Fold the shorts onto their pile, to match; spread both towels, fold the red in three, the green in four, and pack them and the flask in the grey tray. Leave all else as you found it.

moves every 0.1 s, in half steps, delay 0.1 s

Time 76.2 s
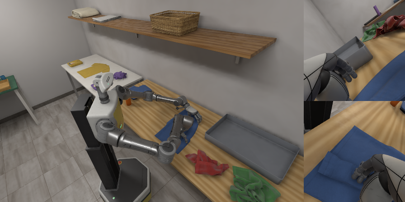C536 R537772480521595476438532572069t512508634i525593635m507593635r489594631e500704403 L574772535523594473436535569069t512492634i525407635m507406635r489405632e468737602

R518496475 L516494474
R518496475 L516494474
R518494475m500501500 L516494474
R516494478 L513494480
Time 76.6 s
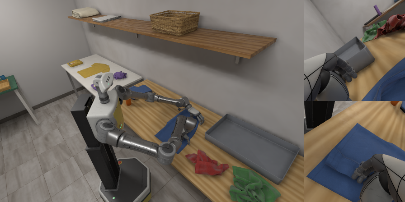C536 R541771475521595476438532572069t512508634i525593635m507593635r489594631e499703401 L578771530523594473436535569069t512492634i525407635m507406635r489405632e472736597

R511496484 L510496485
R506498491
hold
hold
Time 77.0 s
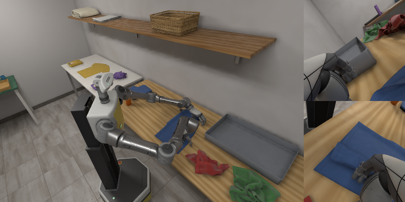C536 R544771472521595476438532572069t512508634i525593635m507594635r489594631e499702400 L581771527523594473436535569069t512492634i525407635m507406635r489405632e474736594

hold
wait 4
R499486492504504503500 L494498497502500500500
R503472480509510506500 L488500496504500503500
R509458467515514508500 L483502495507500505500
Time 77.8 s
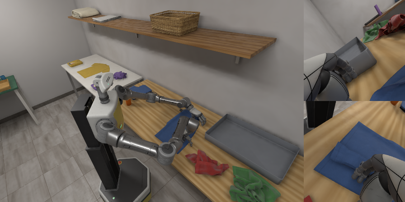C536 R544770472520595476438531572069t512508634i525593635m507594635r489594631e499702400 L581771527523594473436535569069t512492634i525407635m507406635r489405632e474736594

R513450456518518511500 L479502493509500508500
R514446452520520513500 L477502490509500508500
R515446448520520513500e486484461 L478502488509500508500
R517448448520518513500e485484465 L478502486511500510500
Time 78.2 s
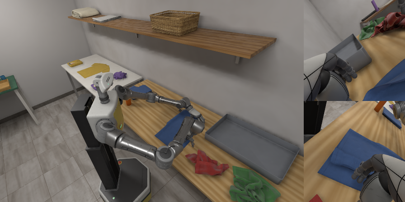C536 R546761464511598486446518582069t512508634i525593635m507594635r489594631e496700391 L577772526519596479435528570069t512492634i525407635m507406635r489405632e474736595

R517450446520520513500e485486467 L480502487511500510500
R515454444515522510500 L480502485
R515456444509526506500 L478500484504500503500
R513458443504530503500 L478500484
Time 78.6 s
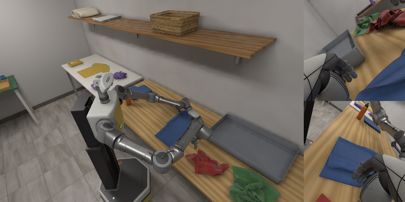C536 R550751454501600498458502591069t512508634i525593635m507594635r489594631e492696383 L573773523513598485433520572069t512492634i525407635m507406635r489405632e475735594

R514458441502530500500 L478498484
R514458439500530500500 L479500482
R516460438500532500500 L479500482
R516462436498532500500 L479500482
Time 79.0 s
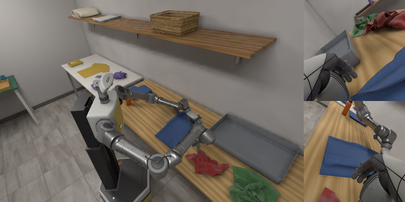C536 R553742442500600501477499597069t512508634i525593635m507594635r489594631e487692374 L569773520513598485433519572069t512492634i525407635m507406635r489405632e473737594

R517464434498532500500e475474468 L479500482
R515464434500530500500e478472472 L479500482e500502498
R517464432500530500500 L477500480e500502498
R515468430500530500500 L479498480e499506494
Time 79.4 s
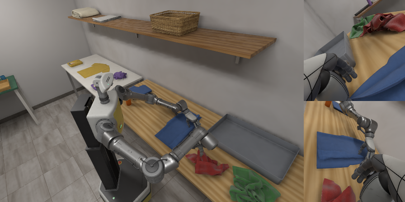C536 R557735428500600500500500600069t512508634i525593635m507594635r489594631e481687366 L565774516513598485433519572069t512492634i525407635m507406635r489405632e472739594

R515470430500530500500 L477500480e498512489
R514476439500526500500 L482498483
R509482457498518498500 L486498488
R504490478498510498500 L491498492
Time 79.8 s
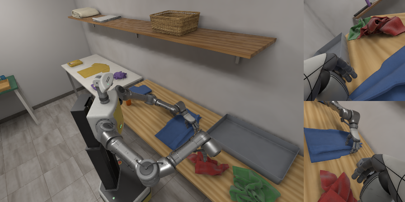C536 R561729414500600501521499598069t512508634i525593635m507594635r489594631e476683361 L561773512513598485433519572069t512492634i525407635m507406635r489405632e471741593

hold
hold
hold
hold
hold
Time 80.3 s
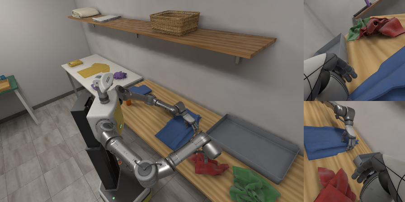C536 R561728411500600500525500597069t512508634i525593635m507594635r489594631e475682359 L560773511513598485433519572069t512492634i525407635m507406635r489405632e471741593

R497498506 L499500504
L499500506
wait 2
R498496502
L496498499
L493498495
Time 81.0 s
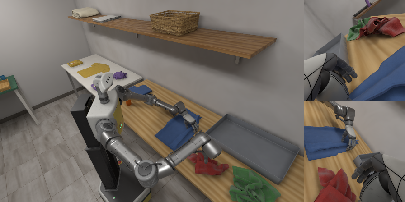C536 R561728411500600500525500597069t512508634i525593635m507594635r489594631e475682359 L560774512513598485433519572069t512492634i525407635m507406635r489405632e471741593

L490498488
L485498481
L479498476
L476498472
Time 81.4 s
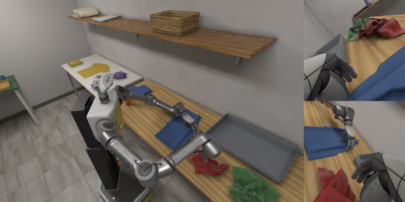C536 R561728411500600500525500597069t512508634i525593635m507594635r489594631e475682359 L559774509513598485433519572069t512492634i525407635m507406635r489405632e470742592

L477498470
L477498470
L477498470
L477500470
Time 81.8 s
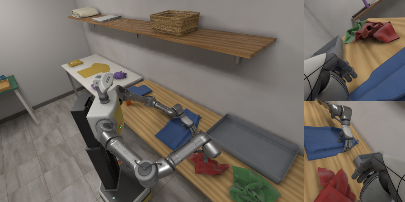C536 R561728411500600500525500597069t512508634i525593635m507594635r489594631e475682360 L554774503513598485433519572069t512492634i525407635m507406635r489405632e470745589

L477500470
L478498472
L478498472
L478498470
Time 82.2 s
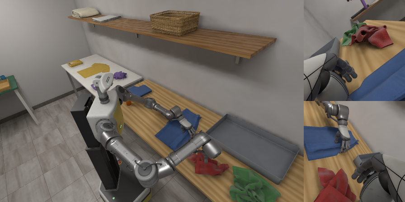C536 R561728411500600500525500597069t512508634i525593635m507594635r489594631e475682360 L550774497513598485433519572069t512492634i525407635m507406635r489405632e469748586

L478498470
L478498470
L477498470
L478498470
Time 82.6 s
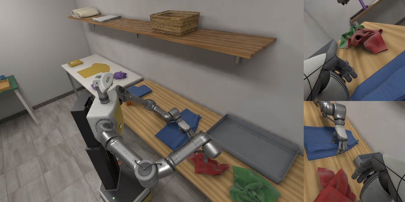C536 R561728411500600500525500597069t512508634i525593635m507594635r489594631e475682360 L546774490513598485433519572069t512492634i525407635m507406635r489405632e469750582

L480498471
L479498468
L478498470
L479498468
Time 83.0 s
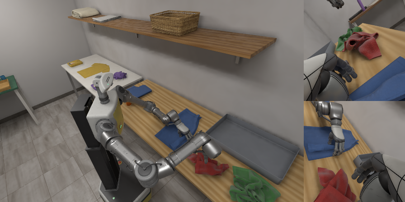C536 R561728411500600500525500597069t512508634i525593635m507594635r489594631e475682360 L542774484513598485433519572069t512492634i525407635m507406635r489405632e468753578

L480498471
L481498469
L481498469
L478500470
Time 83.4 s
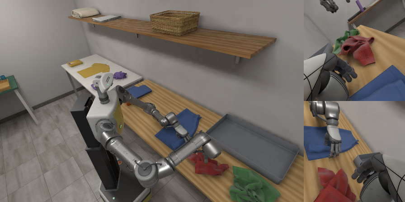C536 R561728411500600500525500597069t512508634i525593635m507594635r489594631e475682360 L538774477513598485433519572069t512492634i525407635m507406635r489405632e468755573

L477498470
L477498468
L479498468
L481500469
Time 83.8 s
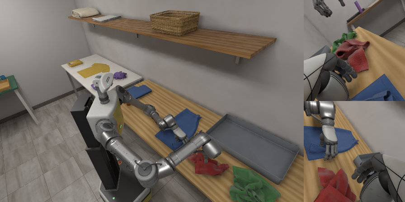C536 R561728411500600500525500597069t512508634i525593635m507594635r489594631e475682360 L534774470513598485433520572069t512492634i525407635m507406635r489405632e468757568

L481498469
L483498469
L487498469
L491498468
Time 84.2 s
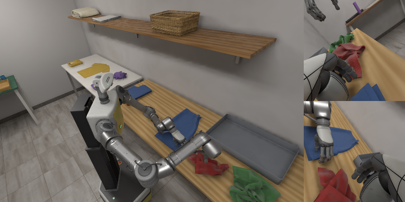C536 R561728411500600500525500597069t512508634i525593635m507594635r489594631e475682360 L531774463513598485433519572069t512492634i525407635m507406635r489405632e468758562

L495496469
L499494465
L504494464e526482476
L503496468t500498500e531474487
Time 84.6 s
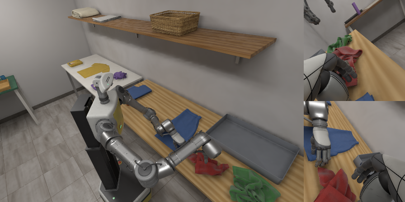C536 R561728411500600500525500597069t512508634i525593635m507594635r489594631e475682360 L530774457513598486433519572070t511493634i525407635m507406635r489405632e469758556

L503496480500500500500e527476494
L502496490t500498499
hold
Lt500498500
